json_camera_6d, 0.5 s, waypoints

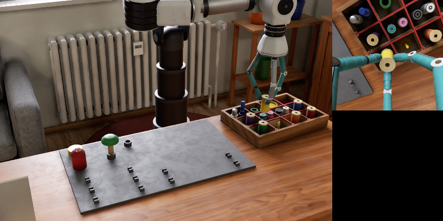R 305 -37 1275, 0 88 47, 87 24 -44, 22, tips 0 -18 198, 15 9 199, -15 8 199. Base. Camera 1534, -1 -89 -46
{"arm": {"position": [0.305, -0.037, 1.275], "rotation": [0.501, -0.405, 0.765, 0.865, 0.236, -0.442], "gripper": 0.022, "thumb": [0.000, -0.018, 0.198], "index": [0.015, 0.009, 0.199], "middle": [-0.015, 0.008, 0.199]}, "base": [0.000, 0.000, 0.000]}

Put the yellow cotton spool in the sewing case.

{"arm": {"position": [0.357, -0.010, 1.297], "rotation": [0.501, -0.404, 0.765, 0.865, 0.226, -0.447], "gripper": 0.007, "thumb": [0.000, -0.007, 0.196], "index": [0.000, 0.000, 0.194], "middle": [0.001, 0.000, 0.193]}, "base": [0.000, 0.000, 0.000]}
